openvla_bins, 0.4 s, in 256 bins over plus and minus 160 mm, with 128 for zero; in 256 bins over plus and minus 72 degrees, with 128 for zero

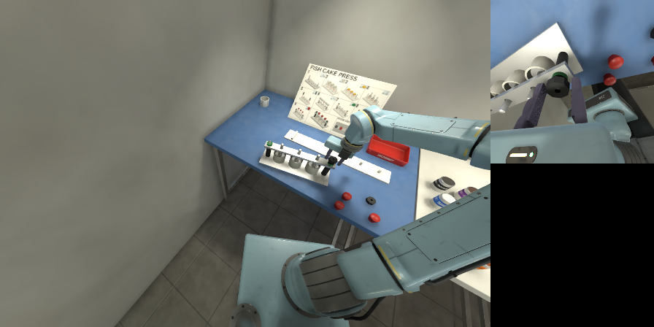R 374 -6 655, -1 63 78, 76 51 -40, 41. Camera 637, 0 -61 -79

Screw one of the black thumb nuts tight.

127 124 131 128 107 102 144
